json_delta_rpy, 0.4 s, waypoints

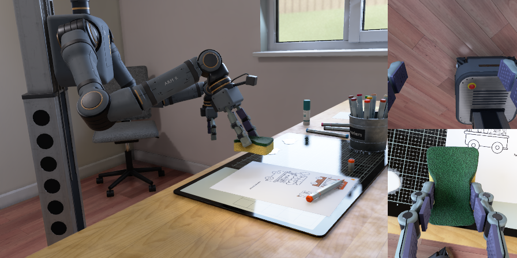R 546 -473 834, 40 -30 -87, -59 -81 0, 43. L 531 216 650, 0 0 -100, 0 -100 0, 106. Camera 327 -1429 1109, 7 97 -24, 99 -9 -6

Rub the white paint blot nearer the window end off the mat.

{"right": {"position": {"x": 53.7, "y": 56.3, "z": -6.4}, "rotation": {"roll": 0.0, "pitch": -0.1, "yaw": 2.0}, "grip": 0.40}, "left": {"position": {"x": 0.0, "y": 0.0, "z": -0.5}}}
